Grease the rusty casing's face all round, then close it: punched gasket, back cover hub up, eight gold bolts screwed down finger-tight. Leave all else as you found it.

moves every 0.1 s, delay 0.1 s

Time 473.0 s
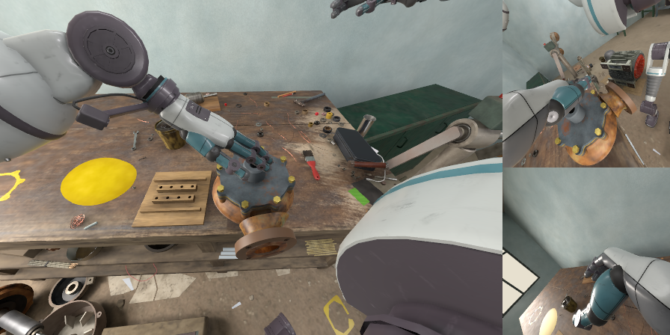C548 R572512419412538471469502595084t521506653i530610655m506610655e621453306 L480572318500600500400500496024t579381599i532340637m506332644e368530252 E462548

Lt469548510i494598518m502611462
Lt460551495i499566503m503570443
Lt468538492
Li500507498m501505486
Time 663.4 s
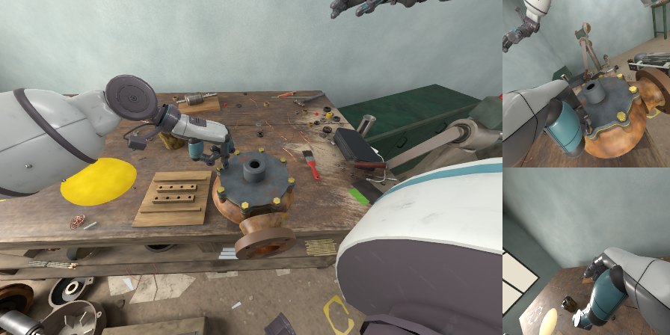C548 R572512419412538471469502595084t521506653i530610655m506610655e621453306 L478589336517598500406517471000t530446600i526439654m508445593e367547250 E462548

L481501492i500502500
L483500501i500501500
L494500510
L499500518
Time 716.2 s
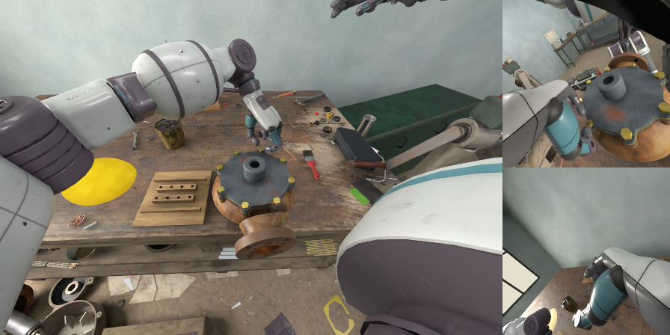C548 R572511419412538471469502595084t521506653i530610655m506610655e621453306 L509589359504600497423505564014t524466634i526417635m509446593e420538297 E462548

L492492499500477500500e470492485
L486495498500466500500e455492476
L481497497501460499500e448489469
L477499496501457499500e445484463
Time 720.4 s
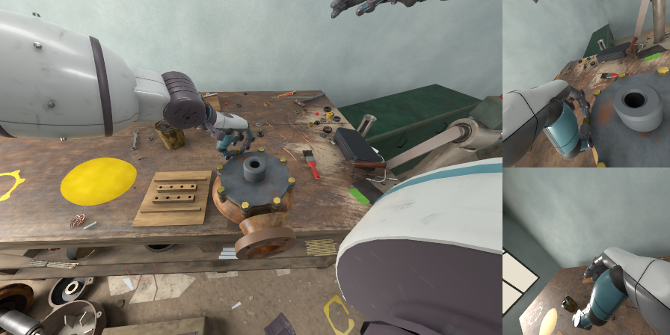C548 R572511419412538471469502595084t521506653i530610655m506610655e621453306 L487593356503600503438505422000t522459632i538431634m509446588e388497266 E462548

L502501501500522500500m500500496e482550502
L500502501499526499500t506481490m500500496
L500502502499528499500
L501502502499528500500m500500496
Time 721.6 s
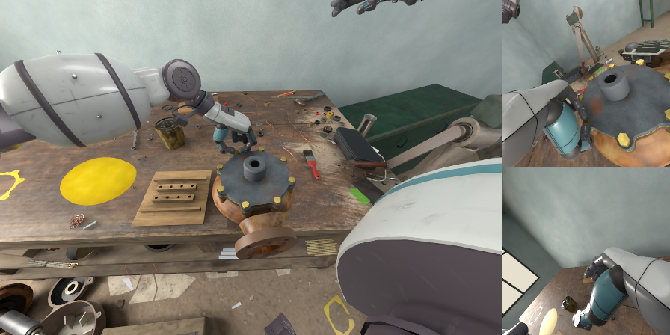C548 R572511419412538471469502595084t521506653i530610655m506610655e621453306 L488592356505600501402505480004t524460633i527429636m509444579e384531272 E462548

L500501501500510500500e507507507
L501501501500521500500
L501502501499531500500e522518520
L501501501499537500500
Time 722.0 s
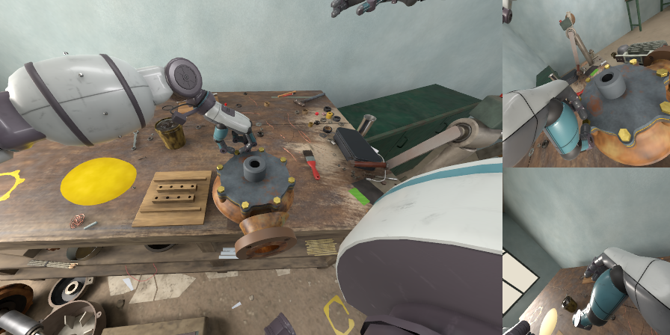C548 R572511419412538471469502595084t521506653i530610655m506610655e621453306 L489593356505600500400505498004t524460633i527429636m509444579e389536277 E462548

L501501501499540501500
L501501501499540501500e539507530
L501501501499536501500
L500501501499529501500
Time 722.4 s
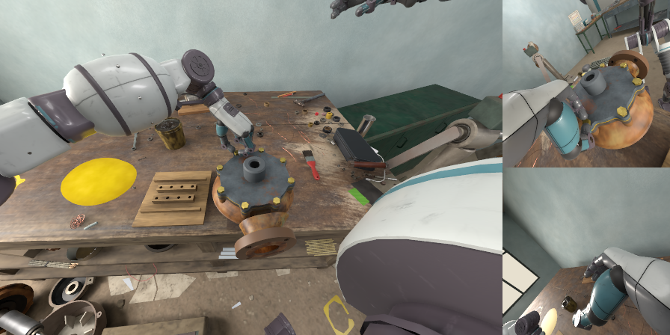C548 R572512419412538471469502595084t521506653i530610655m506610655e621453306 L489593355505600498413505550004t526461634i527429636m509444579e402540287 E462548

L500501501499518501500
hold
hold
hold
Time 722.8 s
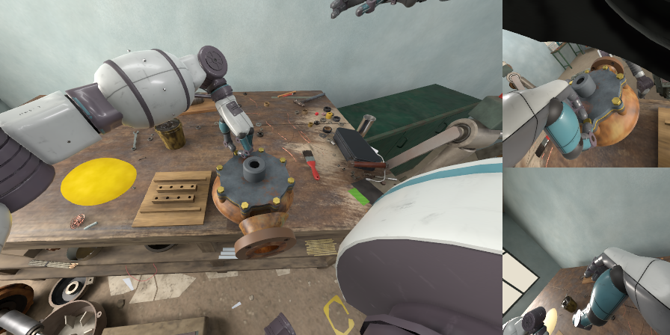C548 R572512419412538471469502595084t521506653i530610655m506610655e621453306 L490593355504600496425505566004t528460634i527428636m509444579e407541290 E462548

hold
Lt499490495i502510494
Lt500499500i500501500
Lt500501500i500499500
hold
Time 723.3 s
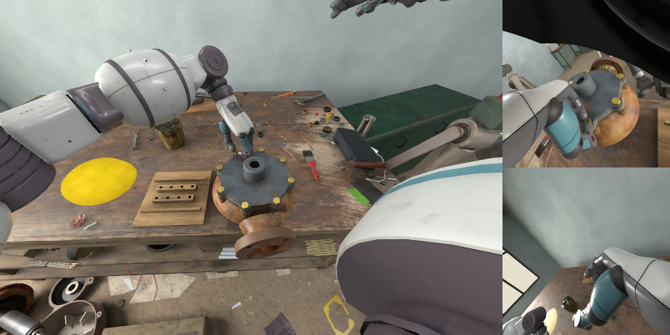C548 R572512419412538471469502595084t521506653i530610655m506610655e621453306 L490593355504600496426505567004t528461634i527428636m509444579e407540290 E462548

Lt500502500i500499500
Lt500502500i500499500
Lt500506500i499495500m500500501
L499501500t498507500i499489499m500501506
Lt497504500i499489499m500502509
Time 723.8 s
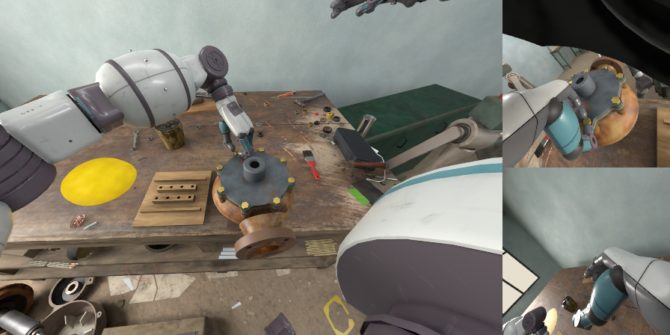C548 R572512419412538471469502595084t521506653i530610655m506610655e621453306 L489593355503600496426505567013t528466633i526422636m509444581e407541290 E462548

Lt497500500i500495499m500502509
L500498500t498498500i500501500m500500507e500495501
L500494500t498499500m500500505
L500490500t499499500
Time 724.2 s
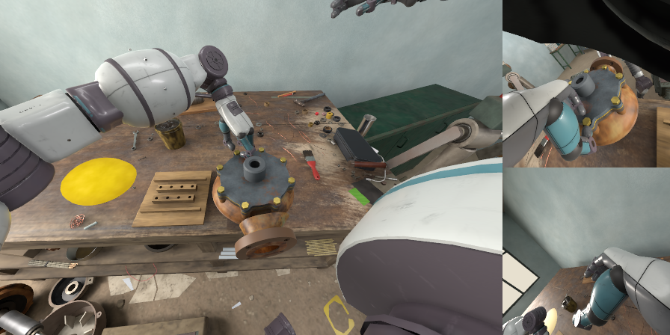C548 R572511419412538471469502595084t521506653i530610655m506610655e621453306 L489592355503600496426505567014t525466633i526417635m509446591e407539290 E462548

L500487500
L501482498500498500500
L503475495500495500500e494486496
L507474488500492500500e488484492
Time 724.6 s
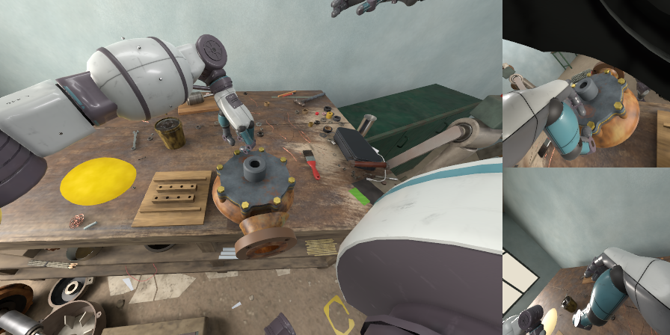C548 R572511419412538471469502595084t521506653i530610655m506610655e621453306 L490585354503600496424505565014t524466633i526418635m509446592e406535289 E462548

L511480481500489500500e483487488
L515489473500488499500e479495486
L518491469500487499500e478494484
L521495464500487499500e478496484
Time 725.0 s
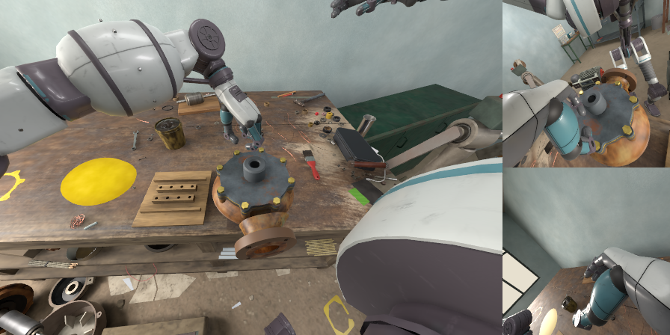C548 R572511419412538471469502595084t521506653i530610655m506610655e621453306 L496579345503600497414505551013t524466633i526418635m509446592e399531285 E462548

L523495461500487499500e479492483
L524499458500487499500e481493484
L524499458501487499500e482492484
L524503459500487498500e485492486
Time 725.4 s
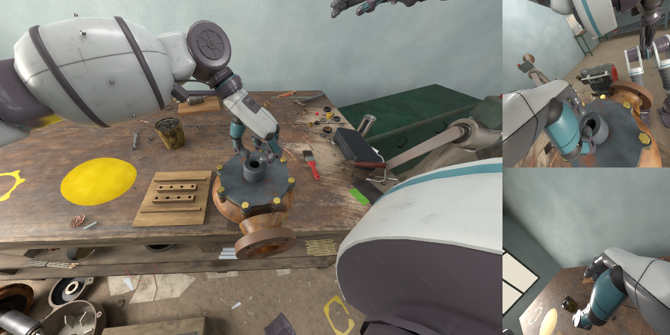C548 R572511419412538471469502595084t521506653i530610655m506610655e621453306 L505578329503600498406504535013t524466633i526418635m509446592e391527278 E462548

L522505461500487498500e487490487
L520507465500487499500e490487489
L517510470500488499500e492489491
L513516476500489499500e492494492
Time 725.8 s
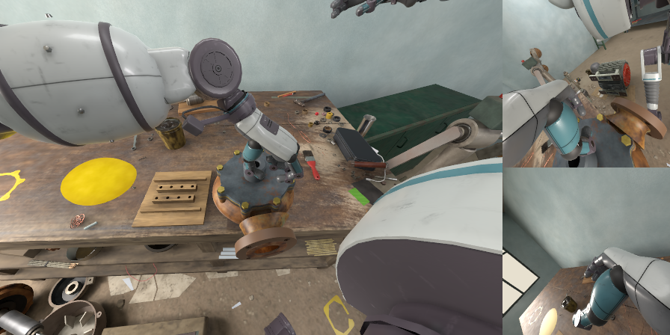C548 R572511419412538471469502595084t521506653i530610655m506610655e621453306 L514580315504600499402504518013t524466633i526418635m509446592e387521274 E462548

L509523484500490498500e496498495
L505523491500493499500e497500497
L502514496500496499500e499503499
hold
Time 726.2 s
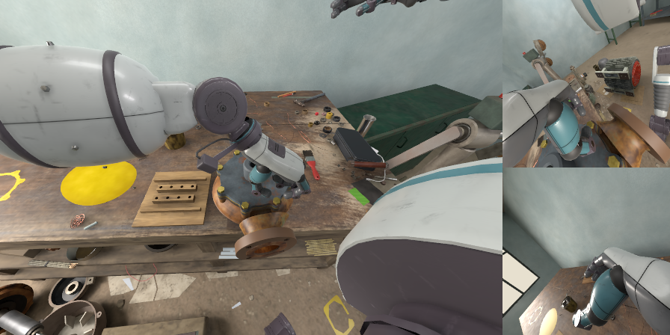C548 R572512419412538471469502595084t521506653i530610655m506610655e621453306 L516588310504600499400504507013t524466633i526418635m509446592e386521273 E462548

hold
hold
hold
hold
L501505501
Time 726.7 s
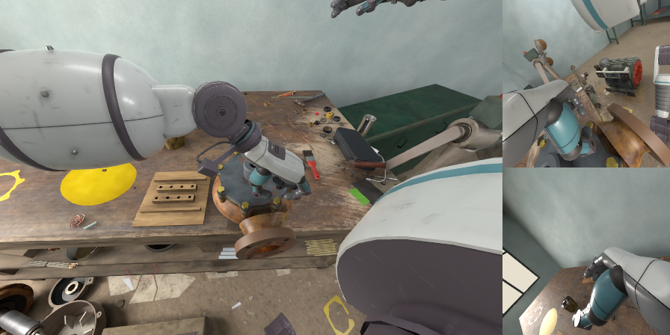C548 R572511419412538471469502595084t521506653i530610655m506610655e621453306 L516588310505600499400505507013t524466633i526418635m509446592e386521273 E462548

L501511502
L501514502
L500512501
L500507500
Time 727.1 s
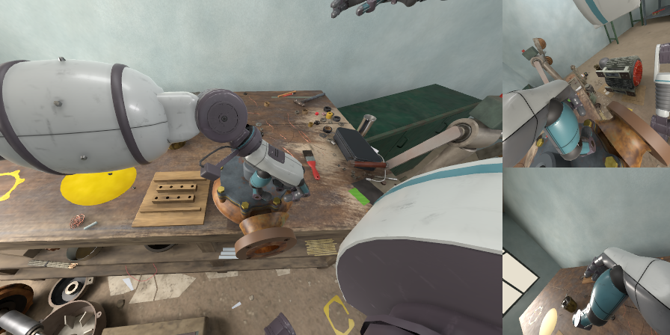C548 R572511419412538471469502595084t521506653i530610655m506610655e621453306 L517592311505600499400505507013t524466633i526418635m509446592e386524273 E462548

hold
hold
Li500502500
Lt500496500i501505500
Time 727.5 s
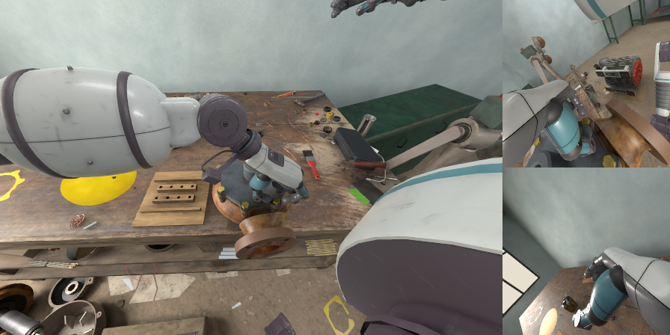C548 R572511419412538471469502595084t521506653i530610655m506610655e621453306 L517593311505600499400505507013t524466633i526418635m509446592e386524274 E462548

hold
Lt500496500i501505500
Li500505500
Li500505500
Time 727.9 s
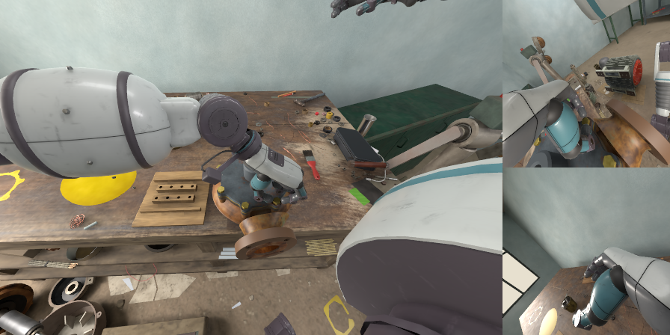C548 R572511419412538471469502595084t521506653i530610655m506610655e621453306 L517593311505600499400505507006t525461634i527425635m509446592e386524273 E462548

Lt499498500i500505500
Lt500497500i500499500
Lt500496500
Lt501497498i501505498
Lt501490495i502513494m500500497
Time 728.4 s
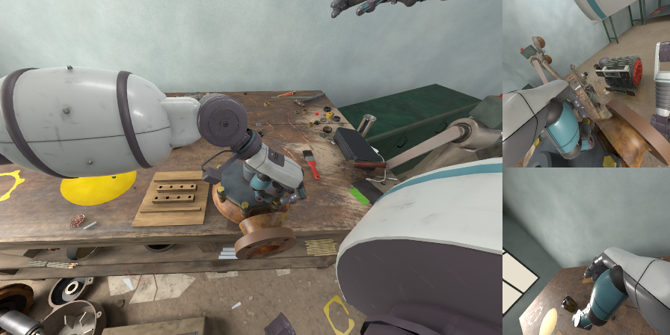C548 R572511419412538471469502595084t521506653i530610655m506610655e621453306 L516593311505600499400505507003t524459634i527425636m509446592e386524273 E462548

Lt502484491i504519490m500501496
L500500500500502500500t502483491i504520489
L500500500500511500500t502482491m500500496e505511506
L500501500500522500500i504520488m500500496
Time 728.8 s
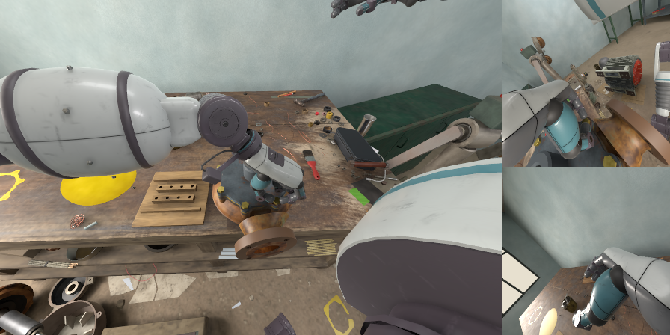C548 R572511419412538471469502595084t521506653i530610655m506610655e621453306 L517593311505600499401505509001t525458633i527427636m509447589e387526274 E462548

L501501500499533500500m500500496e521527521
L501501499499539501500t502482490m500500496
L501501499499537501500
L500501499500531501500m500500496e528511521
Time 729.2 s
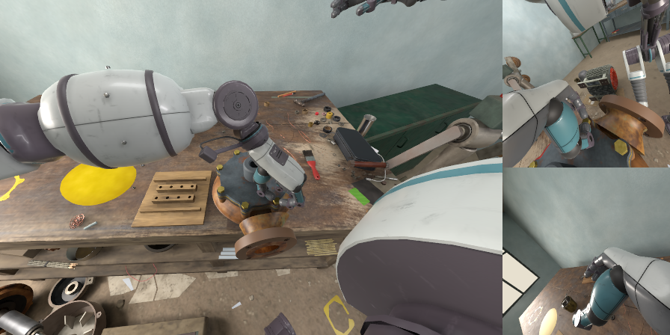C548 R572511419412538471469502595084t521506653i530610655m506610655e621453306 L517593310504600497415505552001t525458633i528427636m509446583e396536283 E462548

L499500500500518501500
L499500500500507501500
Lm500498498
hold
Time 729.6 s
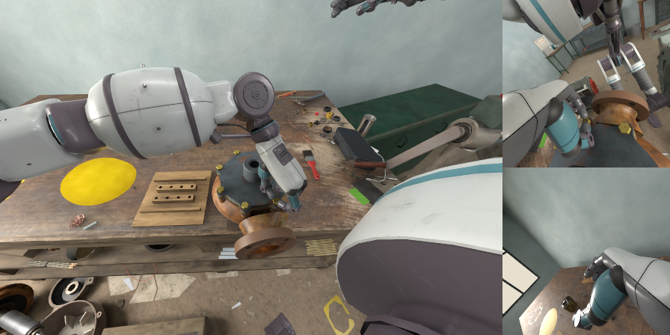C548 R572511419412538471469502595084t521506653i530610655m506610655e621453306 L517593310504600496428505569001t525458633i528427636m509446580e401537286 E462548

hold
L499500500500511500500
L499500500500523500500e522502514
L499501500500534501500
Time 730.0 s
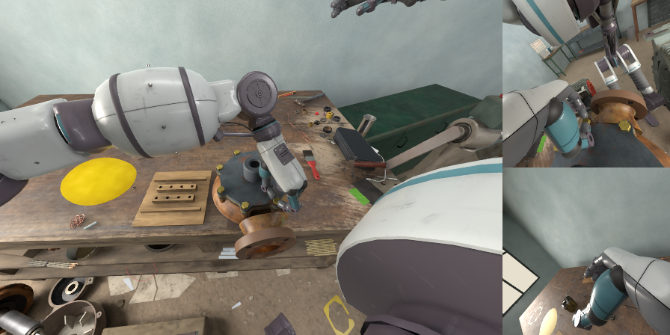C548 R572511419412538471469502595084t521506653i530610655m506610655e621453306 L518593310503600495439506579002t525458633i528427636m509445579e405538289 E462548

L499501499500540501500e538499522
L499500499500543501500
L499500499499543501500e541495520
L498500500500538502500
